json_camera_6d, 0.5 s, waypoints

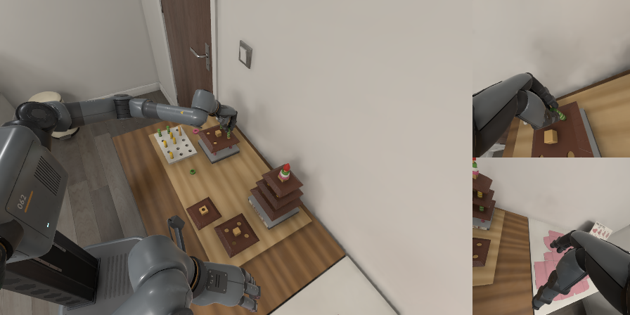R -23 282 505, -5 64 76, 100 8 0, 96, tips 17 -13 122, 29 106 123, 6 107 125, -18 107 121. L -31 -131 1024, 1 63 78, -70 56 -45, 5, tips 17 -33 124, 24 -55 126, 6 -55 124, -13 -41 60. Base. Camera 1664, 5 -64 -77
{"right": {"position": [-0.023, 0.282, 0.505], "rotation": [0.059, -0.762, 0.644, 0.997, 0.076, -0.002], "gripper": 0.096, "thumb": [0.017, -0.013, 0.122], "index": [0.029, 0.106, 0.123], "middle": [0.006, 0.107, 0.125], "ring": [-0.018, 0.107, 0.121]}, "left": {"position": [-0.031, -0.131, 1.024], "rotation": [0.717, 0.535, -0.447, -0.697, 0.562, -0.445], "gripper": 0.005, "thumb": [0.017, -0.033, 0.124], "index": [0.024, -0.055, 0.126], "middle": [0.006, -0.055, 0.124], "ring": [-0.013, -0.041, 0.060]}, "base": [0.000, 0.000, 0.000]}

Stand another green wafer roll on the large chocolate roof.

{"right": {"position": [-0.023, 0.282, 0.505], "rotation": [0.050, -0.763, 0.644, 0.998, 0.069, 0.005], "gripper": 0.096, "thumb": [0.017, -0.013, 0.122], "index": [0.029, 0.106, 0.124], "middle": [0.006, 0.107, 0.125], "ring": [-0.018, 0.107, 0.121]}, "left": {"position": [-0.031, -0.124, 1.030], "rotation": [0.717, 0.534, -0.448, -0.697, 0.563, -0.444], "gripper": 0.000, "thumb": [0.018, -0.039, 0.123], "index": [0.024, -0.051, 0.124], "middle": [0.006, -0.054, 0.124], "ring": [-0.013, -0.041, 0.060]}, "base": [0.000, 0.000, 0.001]}
